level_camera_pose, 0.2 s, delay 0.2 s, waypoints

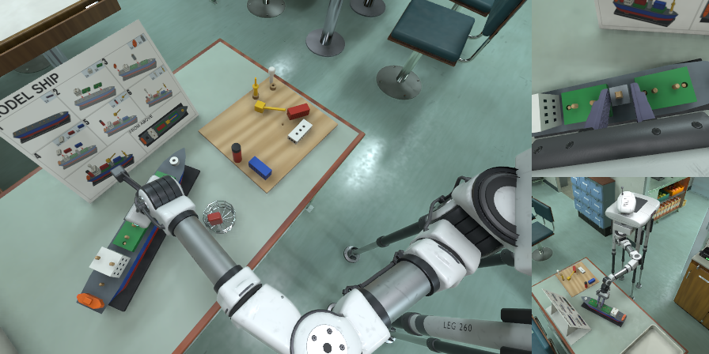R -300 655 218, -54 82 20, 35 0 94, 31. Base. Camera 1625, 3 91 42, 100 -3 0
R425664305446582520535500594031 B500500500

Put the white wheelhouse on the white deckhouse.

R425663305446582520535500594038 B499500500
